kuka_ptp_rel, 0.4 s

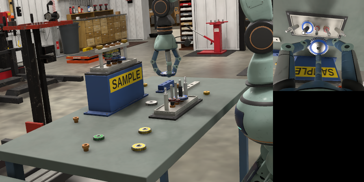R joints 12 2 130 3 41 -55, 320 -70 151, 0 1 -100, 76 65 0, 49, tips 0 -33 146, 29 16 146, -27 16 146. Torso joints 272. Base. Camera 262 1411 438, 12 -96 -23, -99 -11 -8

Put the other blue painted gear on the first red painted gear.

PTP_REL {A1 0.33, A2 -1.41, A3 3.89, A4 0.24, A5 -2.46, A6 -0.60}
GRIP(34.1)
